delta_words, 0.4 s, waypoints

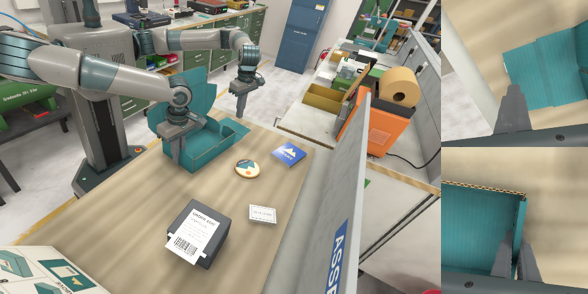R -81 558 576, 0 100 0, -64 0 -77, 8. L 148 522 856, 3 100 3, -75 5 -66, 0. Base. Camera 584, 8 64 76, 99 -12 0

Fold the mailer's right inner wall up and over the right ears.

R down 16 away 1 tipaway 0 close 2 L right 14 down 42 away 17 ccw 8 B500500500
